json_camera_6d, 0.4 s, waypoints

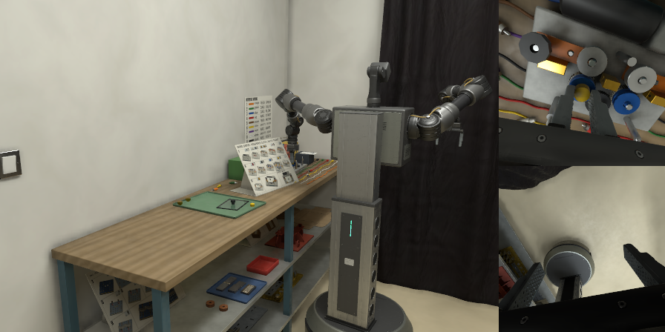R 1132 -129 2340, 0 98 20, 82 11 -56, 110. L 287 -33 2770, 1 98 21, 32 -20 93, 21. Base. Camera 612, 0 -98 -20
{"right": {"position": [1.132, -0.129, 2.340], "rotation": [0.570, -0.168, 0.804, 0.821, 0.114, -0.559], "gripper": 0.110}, "left": {"position": [0.287, -0.033, 2.770], "rotation": [-0.948, -0.059, 0.313, 0.318, -0.198, 0.927], "gripper": 0.021}, "base": [0.000, 0.000, 0.000]}

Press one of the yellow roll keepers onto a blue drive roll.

{"right": {"position": [1.132, -0.129, 2.339], "rotation": [0.570, -0.169, 0.804, 0.822, 0.115, -0.558], "gripper": 0.110}, "left": {"position": [0.288, -0.033, 2.770], "rotation": [-0.948, -0.061, 0.312, 0.318, -0.197, 0.927], "gripper": 0.032}, "base": [0.000, 0.000, 0.000]}
